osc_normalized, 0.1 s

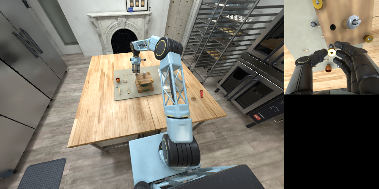R 912 46 1125, 0 1 -100, -96 29 0, 25, tips 0 -25 176, 30 17 178, 0 23 178, -30 17 178. Base. Camera 15 186 1791, 62 -14 -77, -22 -98 0

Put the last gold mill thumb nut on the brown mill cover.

[0.003, -0.001, -0.029, 0.000, 0.000, 0.007, 0.88, 0.000, 0.000, 0.000, 0.000, 0.000, 0.000, 0.000, 0.000, 0.000, 0.000, 0.000, 0.000, 0.000, 0.000, 0.000]
